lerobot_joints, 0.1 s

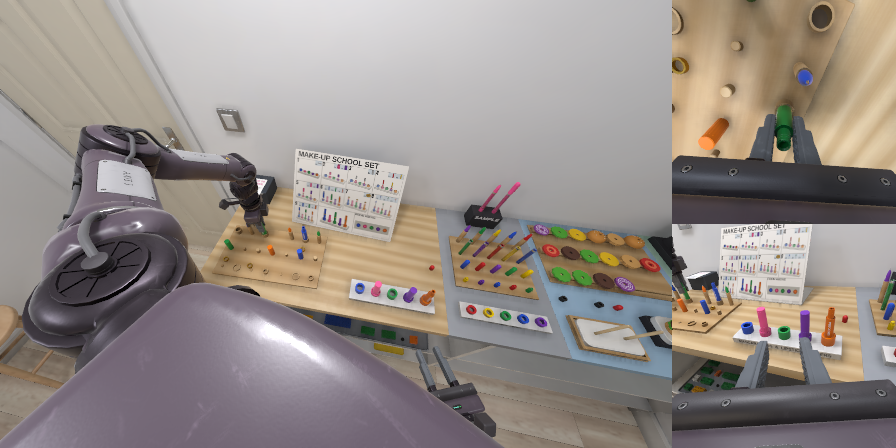R joints 24 63 -113 114 55 9 -144, 302 -102 143, 71 67 -22, 69 -73 0, 33. L joints 81 73 -124 70 -48 11 42, 385 568 69, -1 -1 -100, 77 64 -1, 18. Torso joints 884. Base. Head 34 53. Camera 116 43 767, 50 33 -80, 55 -83 0
{"right_j1.pos": 23.6, "right_j2.pos": 62.9, "right_j3.pos": -113.3, "right_j4.pos": 113.5, "right_j5.pos": 54.9, "right_j6.pos": 9.3, "right_j7.pos": -144.2, "right_grip.pos": 30, "left_j1.pos": 80.7, "left_j2.pos": 73.1, "left_j3.pos": -124.2, "left_j4.pos": 70.1, "left_j5.pos": -48.2, "left_j6.pos": 11.3, "left_j7.pos": 41.5, "left_grip.pos": 16, "t1.pos": 883.6, "forward.pos": 0.0, "left.pos": 0.0, "turn_left.pos": 0.0, "pan.pos": 33.6, "tilt.pos": 52.8}

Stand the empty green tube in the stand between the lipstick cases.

{"right_j1.pos": 23.6, "right_j2.pos": 62.9, "right_j3.pos": -113.4, "right_j4.pos": 113.5, "right_j5.pos": 54.9, "right_j6.pos": 9.4, "right_j7.pos": -144.3, "right_grip.pos": 30, "left_j1.pos": 82.1, "left_j2.pos": 74.3, "left_j3.pos": -123.8, "left_j4.pos": 71.6, "left_j5.pos": -49.9, "left_j6.pos": 10.4, "left_j7.pos": 41.1, "left_grip.pos": 0, "t1.pos": 883.7, "forward.pos": 0.0, "left.pos": 0.0, "turn_left.pos": 0.0, "pan.pos": 33.6, "tilt.pos": 52.8}
